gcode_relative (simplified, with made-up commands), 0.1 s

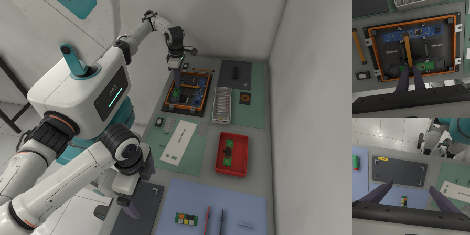R 343 -261 907, 1 1 -100, -3 100 1, 128. L 279 330 831, 0 0 -100, 3 -100 0, 15. Base. Camera 545 -468 1519, -23 62 -75, 96 28 -6

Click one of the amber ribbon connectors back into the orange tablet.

T2 G91 G1 X0.1 Y-0.7 Z-0.4 A0.0 B0.0 C0.0 S0.0
